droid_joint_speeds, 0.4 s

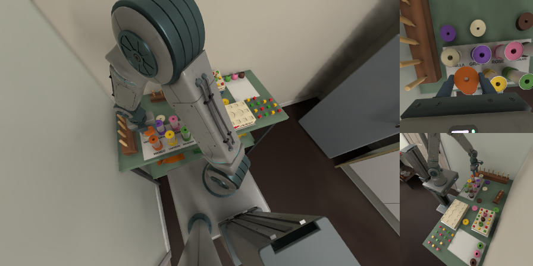R joints -37 21 4 125 -15 30 54, 399 251 142, 14 -2 -99, -2 -100 2, 57. Torso joints 540. Base. Camera -16 128 733, 45 -17 -88, -35 -94 0

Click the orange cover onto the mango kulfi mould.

[-0.04, -0.01, -0.01, 0.06, -0.02, -0.05, 0.06, 0.57, 0.000, 0.000, 0.000, 0.000]
